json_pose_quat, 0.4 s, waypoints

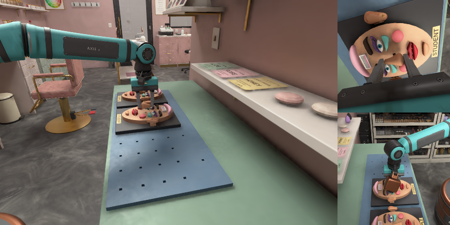R 760 405 83, 0 0 -100, -99 -14 0, 47. Camera 802 -376 418, 7 90 -43, 100 -8 -1
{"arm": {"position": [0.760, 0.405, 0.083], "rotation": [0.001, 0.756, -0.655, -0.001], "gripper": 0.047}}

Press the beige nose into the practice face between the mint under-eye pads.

{"arm": {"position": [0.760, 0.405, 0.063], "gripper": 0.037}}
